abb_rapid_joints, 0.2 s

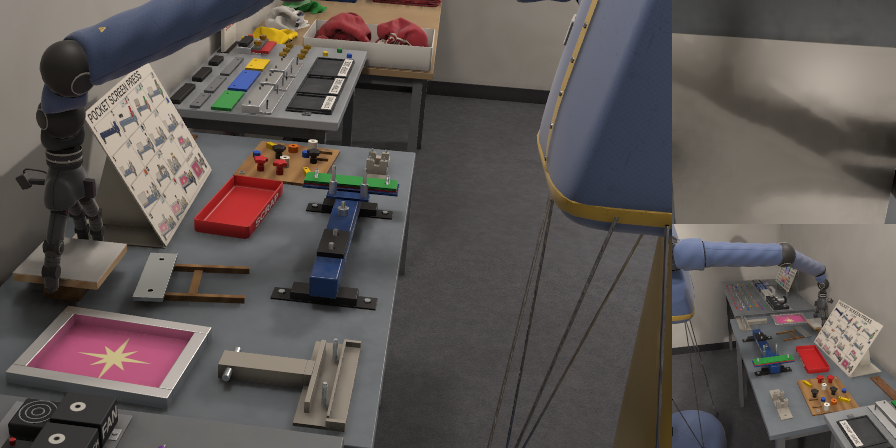R joints 90 -5 -122 42 -66 23 -126, 980 76 57, 0 1 -100, -2 -100 -1, 152, tips 0 -90 177, 15 89 178, -15 86 178. Torso joints 772. Base. Camera 395 1434 801, 8 -90 -42, -99 -11 5
MoveAbsJ [89.6,-5.2,-122.3,42.4,-66.1,22.9,-126.2], vmax, fine, tool0;
g_MoveTo 152.3;
Set_thumb [0.0,-89.8,176.9];
Set_index [15.2,89.0,178.0];
Set_middle [-15.2,85.8,178.2];
Set_torso [771.5];
Set_base [0.0,0.0,0.0];

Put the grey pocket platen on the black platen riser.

g_MoveTo 146.5;
Set_thumb [0.0,-85.7,176.9];
Set_index [15.2,84.0,178.4];
Set_middle [-15.2,83.3,178.2];
